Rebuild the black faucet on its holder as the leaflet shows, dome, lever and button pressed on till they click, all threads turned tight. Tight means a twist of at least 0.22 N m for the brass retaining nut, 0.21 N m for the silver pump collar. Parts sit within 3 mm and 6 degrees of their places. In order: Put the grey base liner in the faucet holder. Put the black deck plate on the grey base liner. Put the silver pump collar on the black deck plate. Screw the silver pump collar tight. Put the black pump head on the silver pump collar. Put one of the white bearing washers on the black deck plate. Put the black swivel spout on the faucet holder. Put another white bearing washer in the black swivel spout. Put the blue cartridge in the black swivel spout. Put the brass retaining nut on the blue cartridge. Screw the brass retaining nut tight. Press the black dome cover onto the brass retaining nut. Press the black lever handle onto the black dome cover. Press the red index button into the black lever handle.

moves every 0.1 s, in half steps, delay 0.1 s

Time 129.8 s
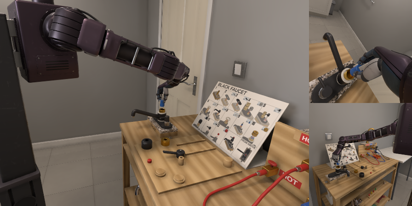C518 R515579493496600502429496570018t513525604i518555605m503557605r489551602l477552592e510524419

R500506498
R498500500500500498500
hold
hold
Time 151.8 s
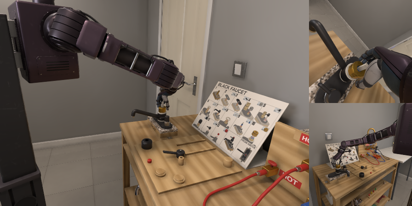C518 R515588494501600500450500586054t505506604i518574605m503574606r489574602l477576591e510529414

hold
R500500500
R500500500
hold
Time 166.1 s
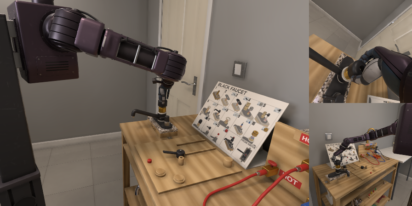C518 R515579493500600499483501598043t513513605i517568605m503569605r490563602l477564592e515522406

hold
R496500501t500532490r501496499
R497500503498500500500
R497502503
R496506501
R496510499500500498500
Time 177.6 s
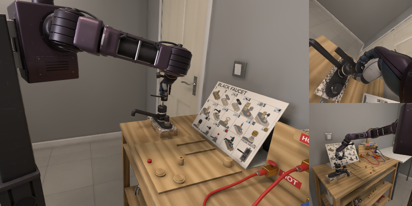C518 R516571490501600499473501596028t513520604i519560605m504562605r489555602l477557592e517517405

R495520515
R497518503
R496506501502500500500
hold
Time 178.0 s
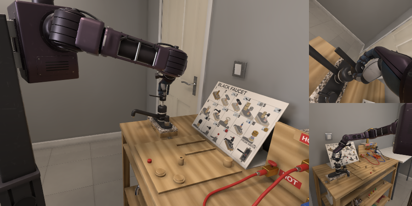C518 R515574494501600499472501596028t513520604i519560605m504562605r489555602l477557592e516519407

hold
R498500498500502500500t503527490
R497502497498504502500
R497504497498504502500
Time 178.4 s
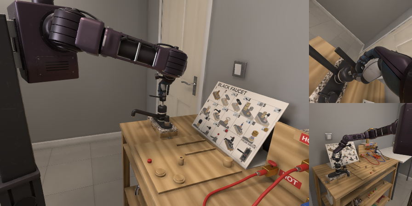C518 R515574494501600499473501596028t513520604i519560605m504562605r489555602l477557592e516519407

R496506499
R496508501
R496508501
R498508500
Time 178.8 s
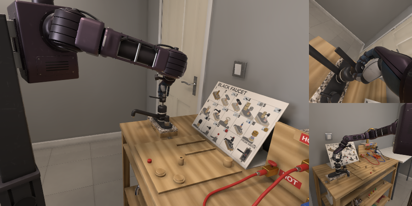C518 R515576493500600499474501597028t513520604i519560605m504562605r489555602l477557592e516520407

R498510500
R496512499
R496510499
R496508499
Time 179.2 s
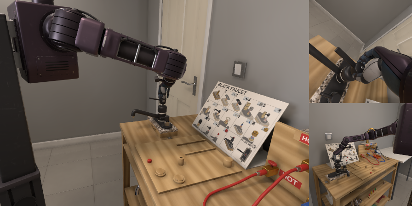C518 R515578493500600499474501597028t513520604i519560605m504562605r489555602l477557592e515521407

R498510498
R498510498
R496510499
R496510499
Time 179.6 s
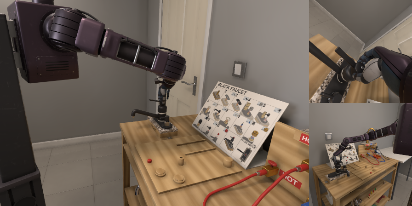C518 R515580493500600499474501597028t513520604i519560605m504562605r489555602l477557592e515522408

R498514498
R498518498t504527491i498484496
R498522498
R498524498
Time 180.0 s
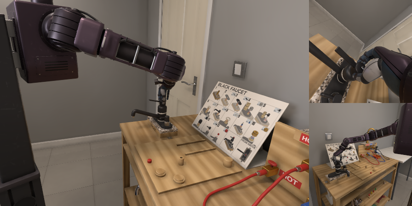C518 R515580493500600500474500597028t513520604i518560605m504561605r489555602l477557592e514523408

R498528498t503528490m500490498
R498532498
R501500504500500500500
R500492502498500500500
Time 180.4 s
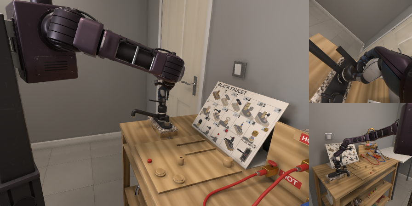C518 R515582493500600500474500596028t513521604i517561605m503562605r489555602l477557592e514524408

hold
hold
hold
Rt500527490
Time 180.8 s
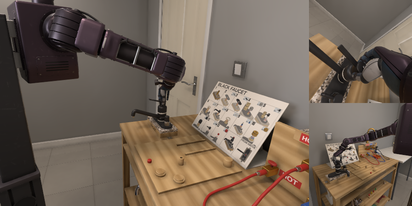C518 R515581493500600499474501597028t515521604i517561605m503562606r489555602l477557592e514523408

R498498500t500520494i500487497m500492498
Rt500507498i500496499m500497499
Rt500499500i500501500m500501500r500501500l500501500
Rt500497500i500503500m500503500r500504500l500504500
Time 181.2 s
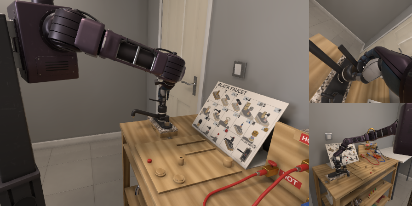C518 R515581493500600499474501597029t515520604i518561605m503562606r489555602l477557592e514523408

Rt500497500i500504500m500504500r500505500l500505500
hold
Ri500501500m501500500
R498492498t499497500i500498500m500498500r500505500l500505500
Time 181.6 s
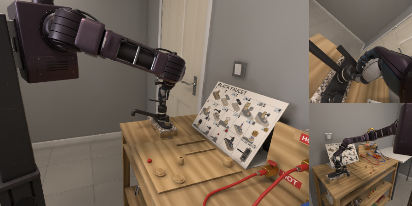C518 R515581493500600499474501597036t515517604i518565605m503566606r489559602l477561592e514523408

R498486500502500498500t499498500r500504500
Rt498499500
Rm500499499l500501500
hold
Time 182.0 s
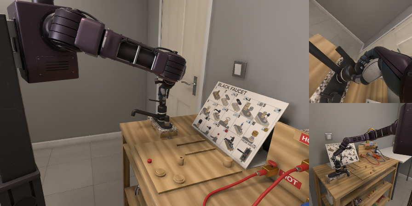C518 R515579493501600500474500597036t513515604i517563605m503564606r489563602l476566592e515522407

Rt499505500i500495500m500494499r500495500l500491500
Rm500495500
Ri500495500r500495500
Rt501507499i500496499m500499500r500496500l501499499
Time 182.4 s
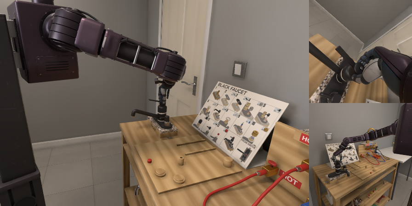C518 R515579494500600500474500597031t512517604i518561606m503561605r489559602l476558592e515522407

Rt502521494i500489497m501495498
Rt504534487i499482495m501491497
Rt504536484i499480493m501490496
Rt504535485i499478493m500487496r500498500l500498500
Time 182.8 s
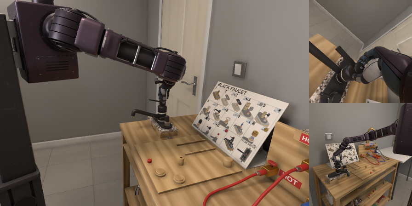C518 R516579493500600500474500597028t513521604i518561605m503562605r489556602l477558591e515522407

Rt503527490i500481495m500489497
Rt502523492i500482495m500489497
Rt502524492
Rm501490497
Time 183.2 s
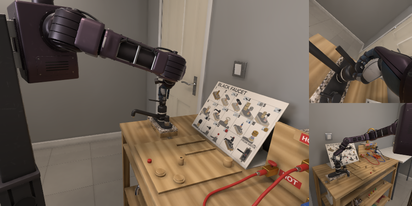C518 R516579493500600500474500597028t513520604i519561605m503562605r489555602l477556591e515522407

hold
hold
hold
Rt503526491
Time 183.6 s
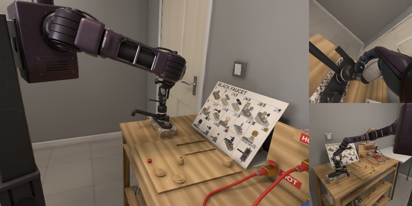C518 R516579493500600500474500597028t513520604i519561605m503561605r489554602l477556591e515522407

R496498501500496500500
R496498501500492500500t503527490m500489497
R496500501t503528490i498482495
R496504501
